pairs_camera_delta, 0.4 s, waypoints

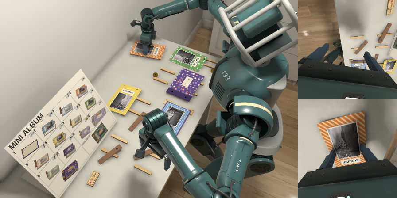R -8 -281 1688, 0 63 77, 27 -75 61, 75. L 22 199 1083, 2 64 77, -68 -56 48, 110. Base. Camera 1149, 0 -63 -77

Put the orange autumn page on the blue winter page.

R: position x=+11 y=+11 z=-61 rotation rx=+0.1 ry=+7.1 rz=+8.8 grip=-10 | L: position x=+0 y=+0 z=+0 | base forward=+0 left=+0 turn_left=+0.0
